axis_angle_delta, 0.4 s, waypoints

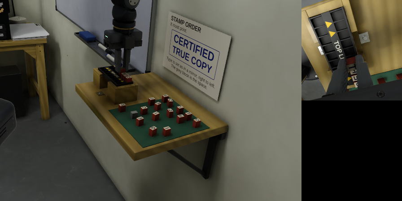R 430 -324 919, -1 0 -100, 60 -80 0, 16. Base. Camera -500 -464 1304, 88 3 -47, 9 -99 9

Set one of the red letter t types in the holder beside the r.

position: 0.0 0.0 -1.2; rotation: -0.72 -0.70 0.00 0.1; gripper: 0.0
base: 0.0 0.0 0.1
